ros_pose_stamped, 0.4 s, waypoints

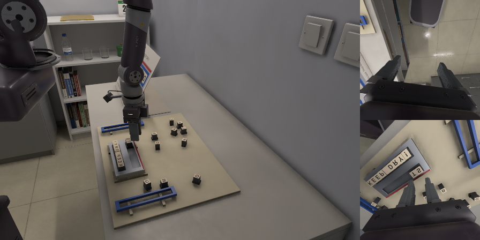R 170 -412 892, 0 0 -100, 99 -15 0, 28. L 350 -16 1031, 0 0 -100, 0 100 0, 94. Base. Camera -559 -495 1381, 86 -8 -51, -9 -100 2
right_pose: {position: {x: 0.1704, y: -0.4120, z: 0.8921}, orientation: {x: -0.757, y: -0.654, z: 0.000, w: 0.003}}
right_gripper: {position: 0.0281}
left_pose: {position: {x: 0.3503, y: -0.0163, z: 1.0311}, orientation: {x: 0.000, y: -1.000, z: -0.001, w: 0.001}}
left_gripper: {position: 0.0940}
base: {forward: 0.0000, left: 0.0000, turn_left: 0.000}

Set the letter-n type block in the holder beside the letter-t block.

right_pose: {position: {x: 0.1808, y: -0.4306, z: 0.8922}, orientation: {x: -0.457, y: -0.889, z: -0.003, w: 0.000}}
left_pose: {position: {x: 0.3500, y: -0.0166, z: 1.0308}, orientation: {x: 0.000, y: -1.000, z: -0.001, w: 0.001}}
base: {forward: -0.0001, left: 0.0000, turn_left: 0.001}
